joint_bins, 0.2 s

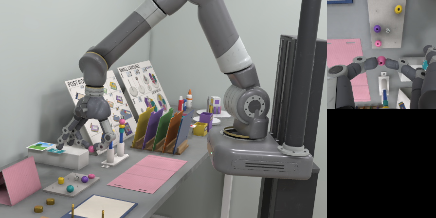R joints -14 22 -17 115 -4 52 1, 542 -9 103, 1 0 -100, 91 -41 1, 14, tips 0 -20 158, 30 101 173, 0 18 160, -30 100 173. Torso joints 702. Camera 354 1580 580, -2 -98 -21, -100 1 7

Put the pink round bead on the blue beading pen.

143 117 126 130 120 138 95 0 128 128 128 128 128 128 128 128 128 128 128 128 128
